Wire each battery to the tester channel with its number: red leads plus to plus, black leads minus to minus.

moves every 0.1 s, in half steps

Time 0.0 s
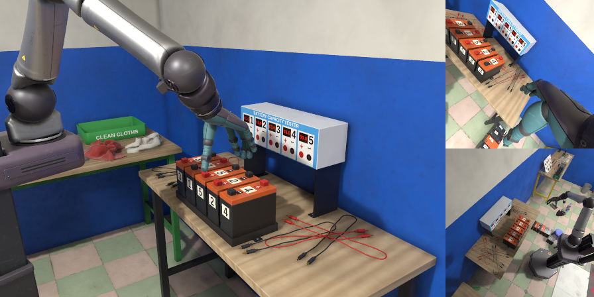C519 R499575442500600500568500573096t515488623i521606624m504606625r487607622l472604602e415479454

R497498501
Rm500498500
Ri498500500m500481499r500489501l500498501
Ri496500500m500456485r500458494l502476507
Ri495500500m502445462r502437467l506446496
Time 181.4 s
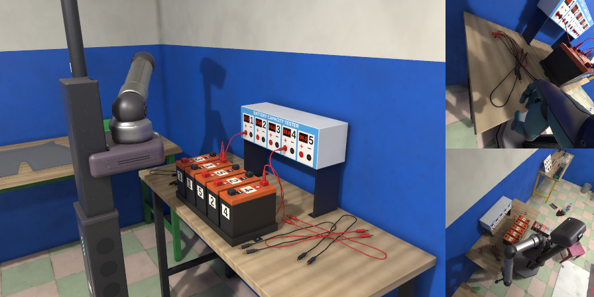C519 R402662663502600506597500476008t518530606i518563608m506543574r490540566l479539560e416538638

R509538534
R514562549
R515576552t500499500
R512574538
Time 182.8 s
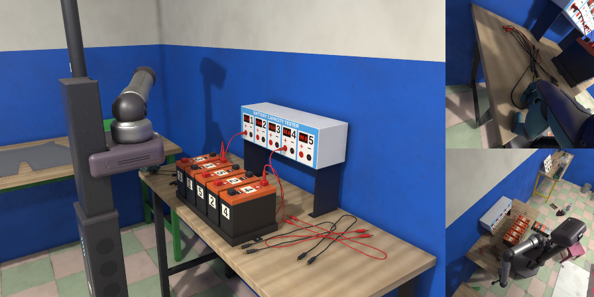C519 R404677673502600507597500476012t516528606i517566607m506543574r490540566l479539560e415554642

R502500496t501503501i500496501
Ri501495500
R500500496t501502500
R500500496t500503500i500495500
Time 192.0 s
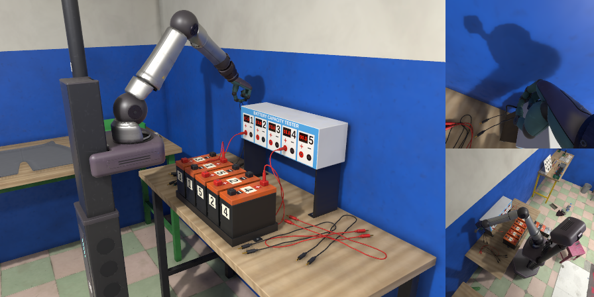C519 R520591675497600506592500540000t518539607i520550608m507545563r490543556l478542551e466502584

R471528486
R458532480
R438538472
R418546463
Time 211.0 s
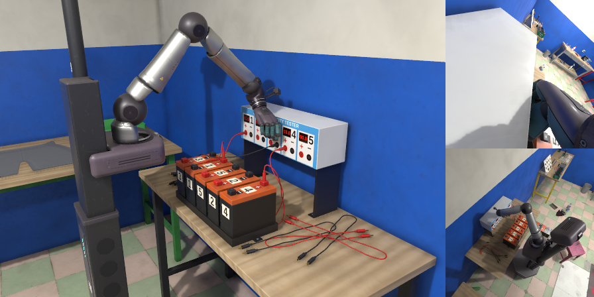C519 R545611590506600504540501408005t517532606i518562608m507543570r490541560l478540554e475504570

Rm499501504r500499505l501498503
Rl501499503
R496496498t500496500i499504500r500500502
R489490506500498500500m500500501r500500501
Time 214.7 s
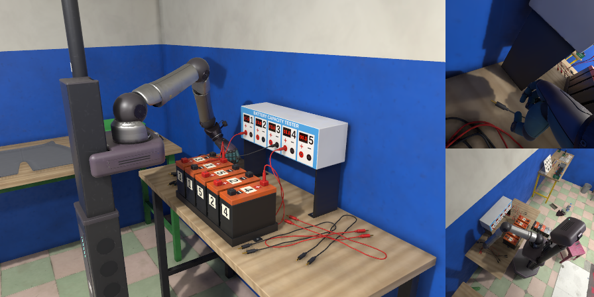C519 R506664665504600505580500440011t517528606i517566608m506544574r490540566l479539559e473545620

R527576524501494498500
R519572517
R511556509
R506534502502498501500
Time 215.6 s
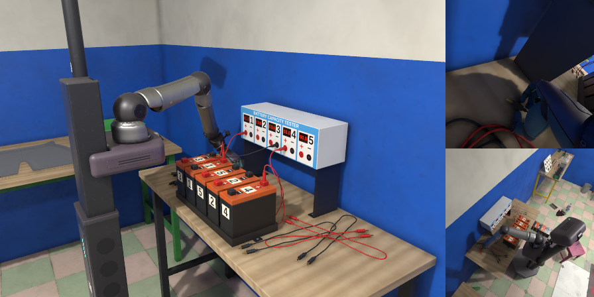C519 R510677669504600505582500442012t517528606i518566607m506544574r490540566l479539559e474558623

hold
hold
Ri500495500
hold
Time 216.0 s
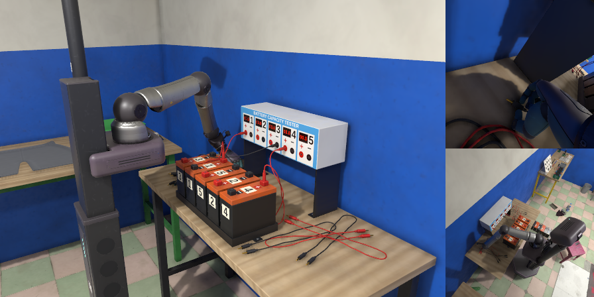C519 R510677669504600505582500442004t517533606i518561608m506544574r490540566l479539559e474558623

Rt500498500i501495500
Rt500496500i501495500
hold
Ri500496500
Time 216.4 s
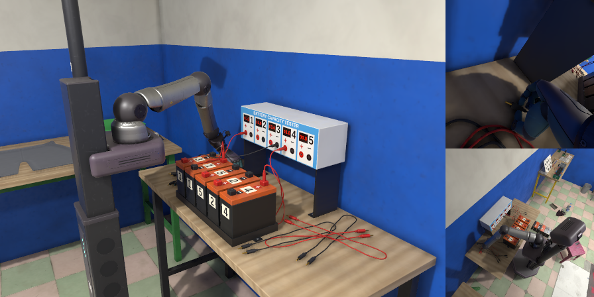C519 R510677669504600505582500442004t517531606i519556607m506544574r490540566l479539559e474558623

Ri500496500
Rt500501500i499500500
Rt501511496i502492495m500500499r500500498l500500499
Rt502520490i503484488m500500497r500500497l501500497
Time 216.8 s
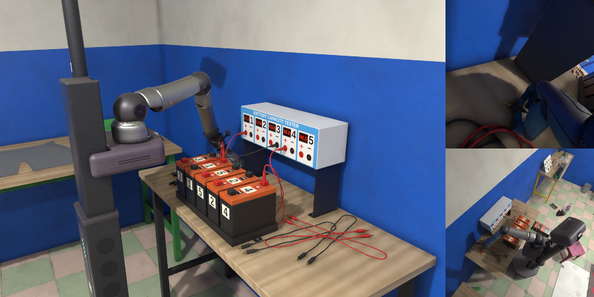C519 R510677669504600505582500442003t517531606i519554607m506544574r490540566l479539559e474558623

Rt503525485i505479483
R499498497t503523486m500500497r500500497l501501497
Rt503523486i504478483m500500497r500500497l501500497
Ri505477483m500500497l500500498
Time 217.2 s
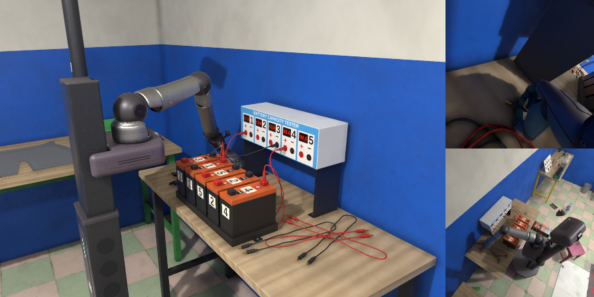C519 R510677669504600505582500442000t517535605i519554607m506544570r490540562l479539556e474558623

Ri505477482m500500497r500500497l500500498
hold
Rm500500497r500501497l500501498
hold
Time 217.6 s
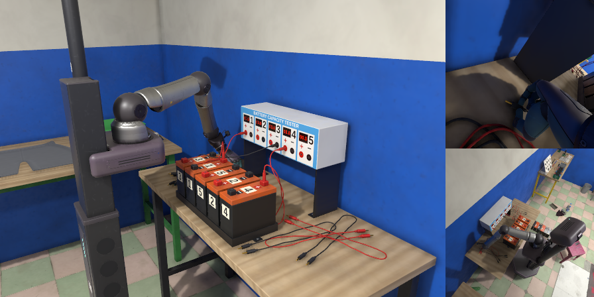C519 R510677669504600505582500442000t517535606i519554608m506544566r490540558l479540553e474558623

R500494496m500500497r500501498l500501498
R500484496
R500460496
R499430497i506476481m500501499r500501499l500501499
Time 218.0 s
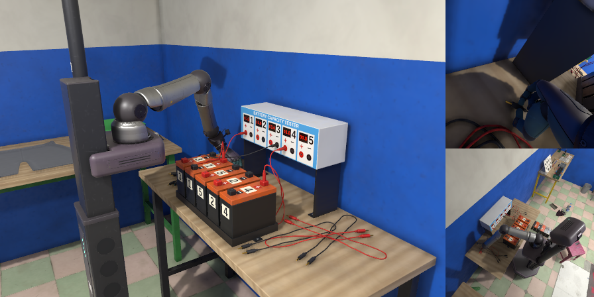C519 R510674668504600505582500442000t517535606i519555608m506544564r490541557l478541551e474557622

R498394499501500498500
R496362500499500497500
R493340501498500495500r499502499
R491328501496500494500
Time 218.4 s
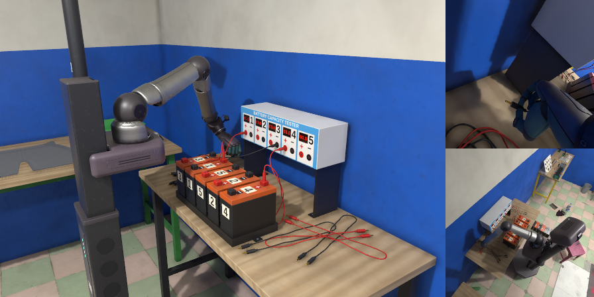C519 R510653669506600505582498442000t517535606i519554608m506545563r490543556l478542551e474542618

R488322502495500491500
R487320501494500489500e459394468
R486320503492498488500e453400467
R483320504493494486500
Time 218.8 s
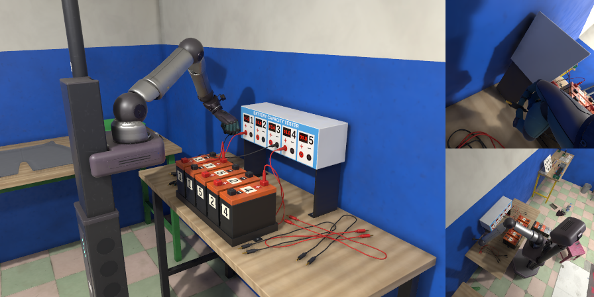C519 R508626670511599502582492443000t517535606i519554608m506545563r490543556l478542550e468525613

R484320502493492486500
R482320501492492483500
R480322500492492483500
R480322502491490481500
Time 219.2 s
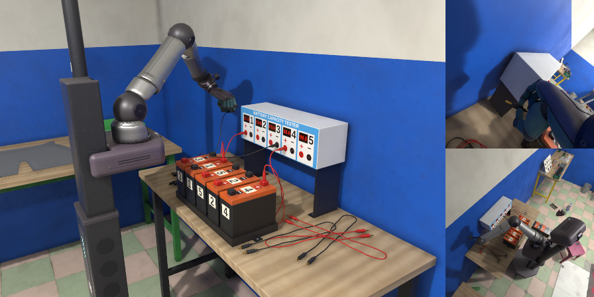C519 R506598670520598499583483447000t517535606i519554608m506545563r490543556l478542550e461512606

R480322500491490481500
R481320499489488480500
R479322498484488482500
R480322496481488483500
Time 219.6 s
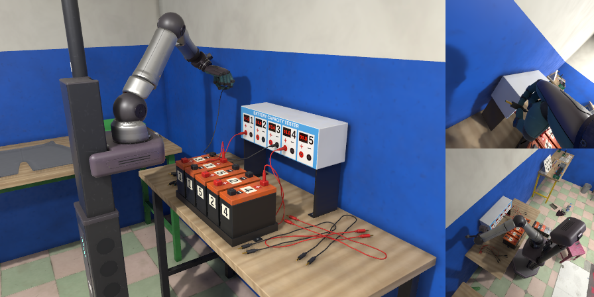C519 R504574670529596495584472453000t517535606i519554608m506545563r490543556l478542550e453502600

R480324496477488484500
R479326493477486484500
R479328489472486484500
R478330486471484486500
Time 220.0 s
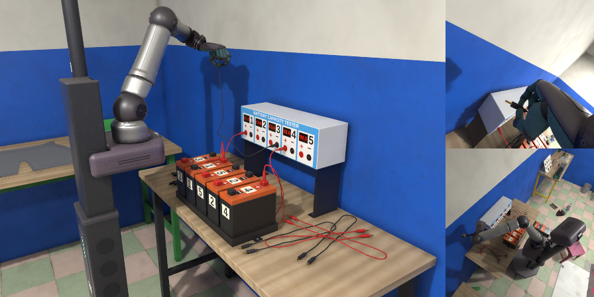C519 R501543670539591484584458465000t517535606i519554608m506545563r490543556l478542550e446498597

R478334480467484486500
R478338475463482489500
R475346466458482491500
R476358455452480495500
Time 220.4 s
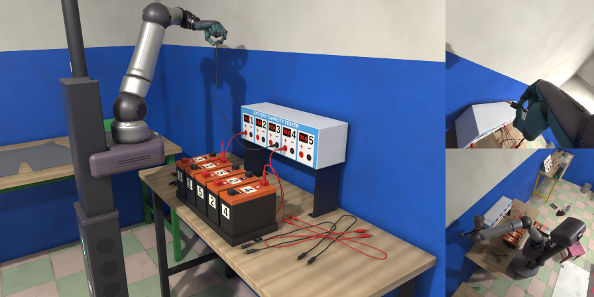C519 R498518666546584471584448483000t517535606i519554608m506545563r490543556l478542550e441494595

R477384442446480499500i506476479
R477418432442480504500
R478464419437482510500
R479510411435486516500
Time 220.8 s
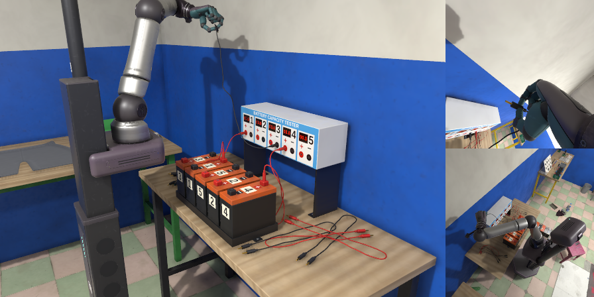C519 R494506655549573452585449508000t517535606i519554608m506545563r490543556l478542550e437490588

R481554405435490520500
R482588403437494521500
R483614406441496521500
R485632411446498520500
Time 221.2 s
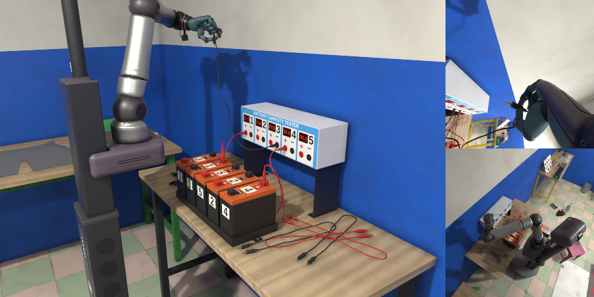C519 R492519640544557431589464527000t517535606i519554608m506545563r490543556l478542550e434487579

R486644416450500520500
R488652421454502517500
R489658424457502514500
R489662428460502511500
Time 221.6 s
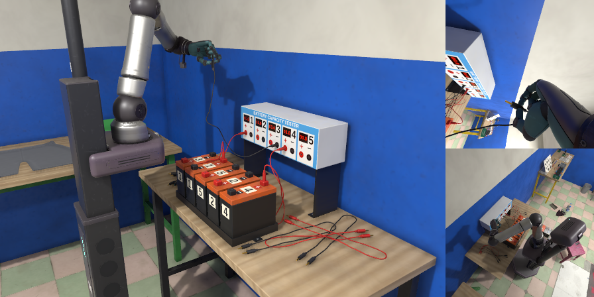C519 R490542628540542418592479534000t517535606i519554608m506545563r490543556l478542550e435487578

R489666433464502509500
R490668437465504507500e541536572
R490670441467502506500
R490672446470502505500
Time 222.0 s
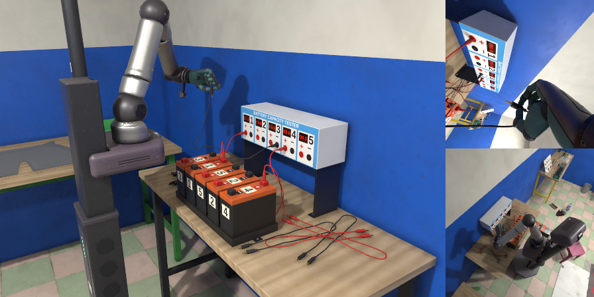C519 R489564619538528412593488536000t517535606i519554608m506545563r490543556l478542550e440491588

R491672450472502504500e545576615
R492672457475502502500e538592627
R493666465478502501500e531604628
R495658472481502499500e514612625
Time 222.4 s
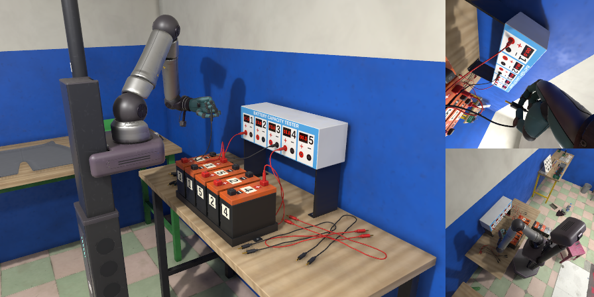C519 R488594612536514408593495536000t517535606i519554608m506545563r490543556l478542550e447504607

R496636479486502498500e507606607
R495608485490502498500e502590581
R498576490
R499548493
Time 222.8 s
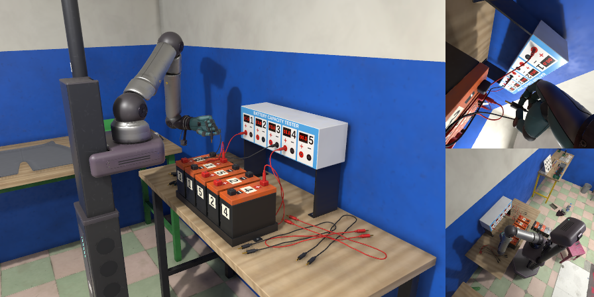C519 R487609610536508407593496535000t517535606i519554608m506545563r490543556l478542550e448519621

R500526496498500499500
hold
hold
hold
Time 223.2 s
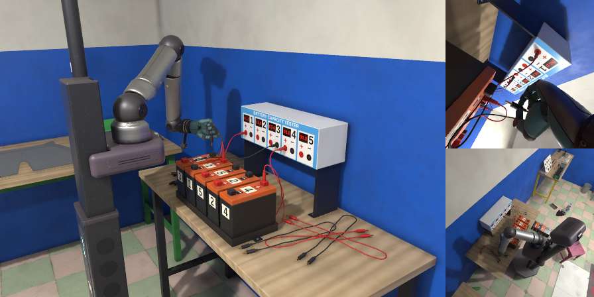C519 R487613610536507407593496535000t517535606i519554608m506545563r490543556l478542550e448522623

hold
R500512500503500497500
R501524503504500495500
R501534503504500491500
R500536500504500491500
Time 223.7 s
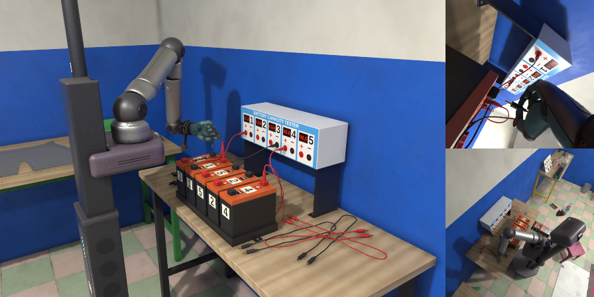C519 R488616611536508407593493535000t517535606i519554608m506545563r490543556l478542550e449525625

R499534497
R497530497
R497520497501500498500
R499512497
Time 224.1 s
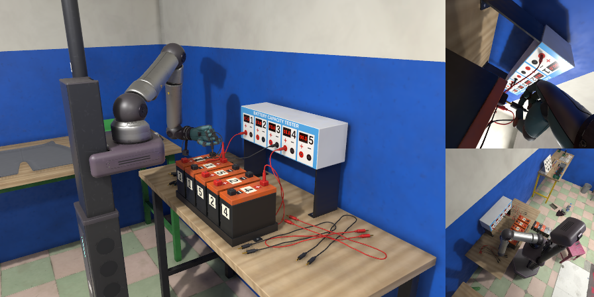C519 R488621611536507407593490535000t517535606i519554608m506545563r490543556l478542550e449531628

hold
hold
hold
R499508497501500498500e492510509
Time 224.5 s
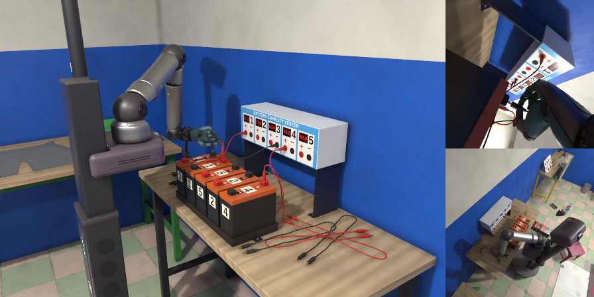C519 R488621611536507407593490535000t517535606i519554608m506545563r490543556l478542550e449531628

R500518496502500496500e484520517
R497526497501500492500t503521486e476532525
R498530495503500488500e472542530
R497528497503502488500e478540526
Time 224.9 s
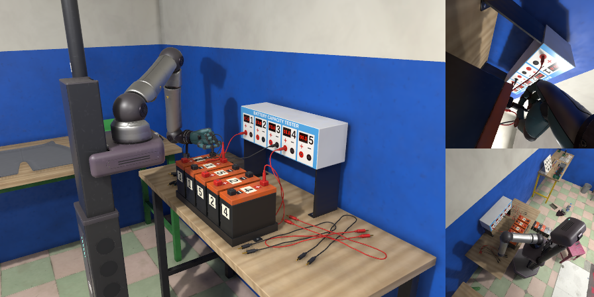C519 R488624611536506407593485535000t514536605i519555608m506545563r490543556l478542550e446534631

R497528497502502490500
R497522497
R497518497501500498500t507521486i506476481
R497514497
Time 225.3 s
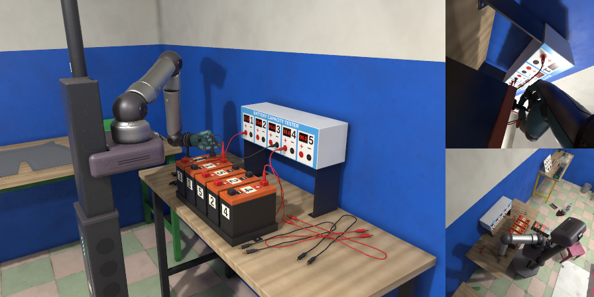C519 R488626611536506407592481534000t511537605i519555609m506545563r490543556l478542550e444538633

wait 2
R497506497t507516490i504481486
R497502497500500500500t503506497i502493496
R495498502t500499500i500501500
R494498508t500496500i499502500
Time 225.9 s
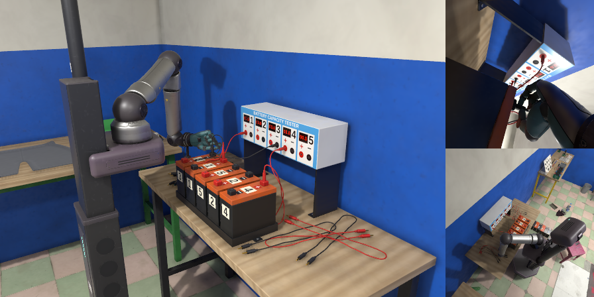C519 R487626611536507407592481534000t511536605i519556609m506545563r490543556l478542550e444538633

R489494521t500494501i499504499e475500509
R487488531t503493501i499506498m500499505r500498504l500499503e458498513
R484484537t505498501m500498507r500499503e456496512
R486482533i499502500m500498508r500498507l501498506
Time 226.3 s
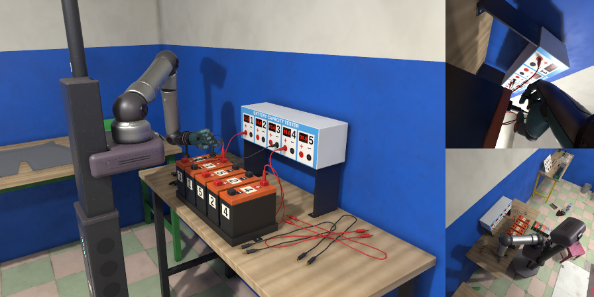C519 R486625615536506407592481534008t513529606i518562608m506543567r490542558l478541553e440537635

R490486524t504502500m500500506r500499504l501499503
Ri500499500
Rr500500502l500500502
Rm500501502
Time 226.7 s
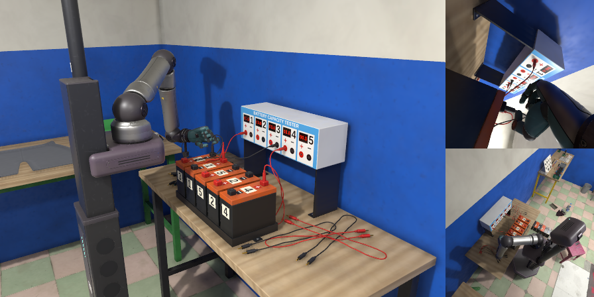C519 R484623619536506407592481534007t517531606i518562608m506543573r490541563l478539556e437536635

Rr500500502
Rm500500501r500500502l501500502
Rt500499501i500501500
R500498504507500503500
R502498516517500507500t500499500r500499501
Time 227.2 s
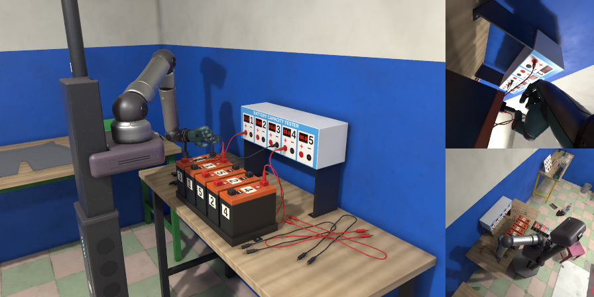C519 R484623619536508407592481534007t517531607i518563608m506543574r490541565l479539559e437536635

R510504537529498514500
R521512559539494521500
R534522579549490527500
R544532592557486530500
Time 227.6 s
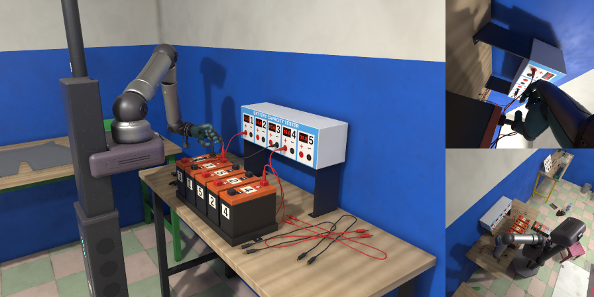C519 R488626629536530412593485533008t517531606i518563608m506543574r490540566l479539559e440531631

R550540602560484534500
R551546604561484535500
R553550605561482536500
R553552605561482536500
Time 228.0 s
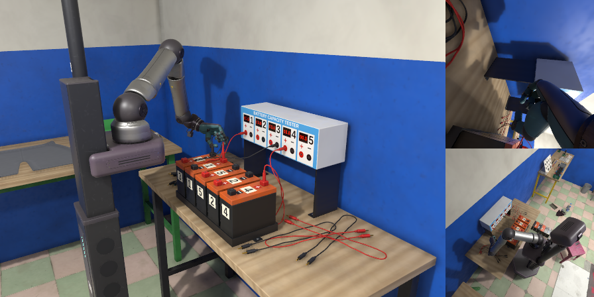C519 R495634644535559427593491536008t517531606i518563608m506543574r490540566l479539559e447526626

R554556603561482536500
R554556603561484535500e554506475
R554558603561484535500
R554560603562484533500
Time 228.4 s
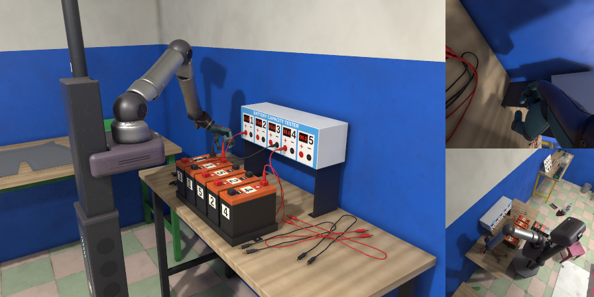C519 R503645664525586456590497543008t517531606i518563608m506543574r490540566l479539559e456527622

R554560603562486533500
R553560601561486535500
R550558593560488534500
R546554582554488532500
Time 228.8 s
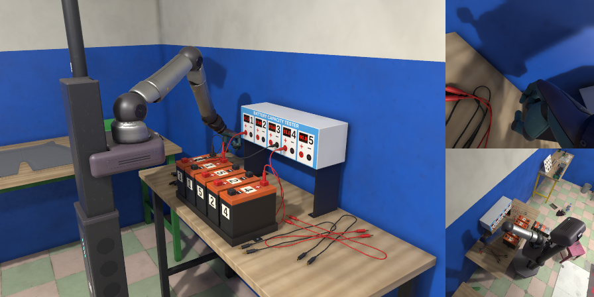C519 R511655681510599486587498549008t517531606i518563608m506543574r490540566l479539559e466533619

R534546562545492528500
R523538542536494524500
R515526521523496516500
R507516509
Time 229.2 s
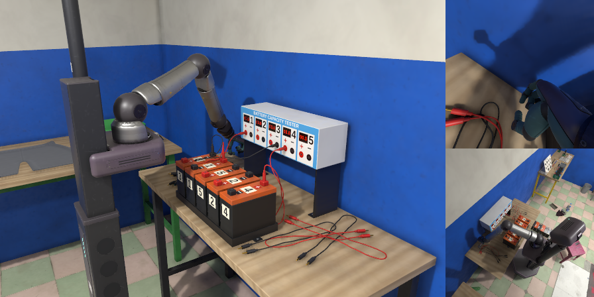C519 R514661689497600504586500552008t517531606i518563608m506543574r490540566l479539559e474540617

hold
hold
hold
hold
R490518513t500496500i500504499
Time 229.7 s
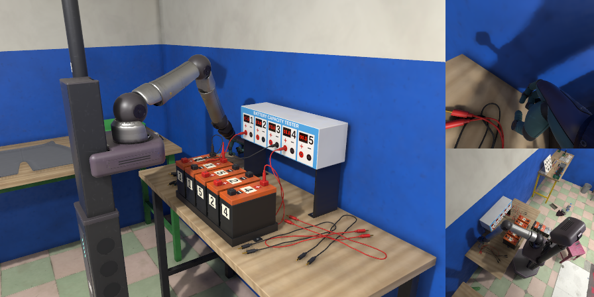C519 R514661689496600506585500552008t517531606i518563608m506543574r490540566l479539559e475541617

R481538529
R471564542
R470576546
R477574534
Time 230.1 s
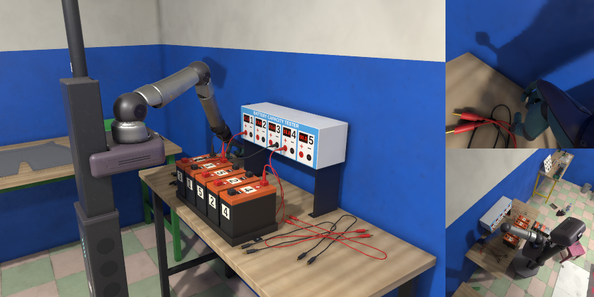C519 R511669695496600505585500552014t517527606i518567607m506543574r490540566l479539559e474550621

R484560522
R494538508
hold
hold
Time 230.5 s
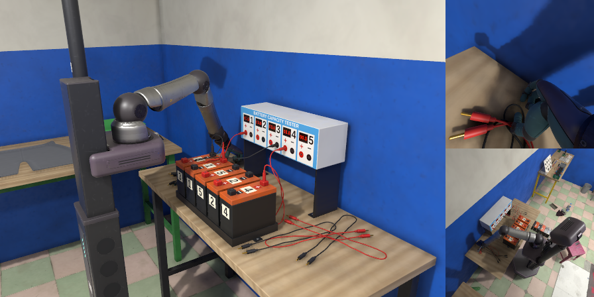C519 R510677698496600506585500552014t517527606i518567607m506543574r490540566l479539559e473557624

hold
Rt500499500
Ri499500501
Rt501502501i500498501
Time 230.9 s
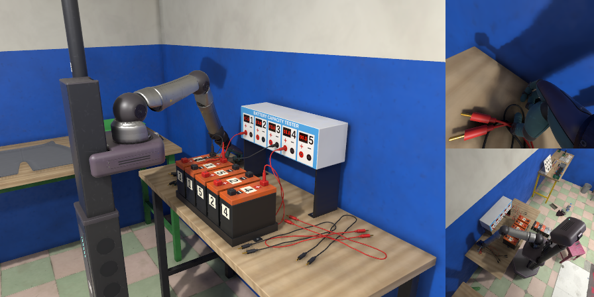C519 R510677698496600506585500552014t517526606i518567607m506543574r490540566l479539559e473557624

Rt501505501i500496501
R498502495t501505500i500495500
Ri501495500
R499500497i501495500
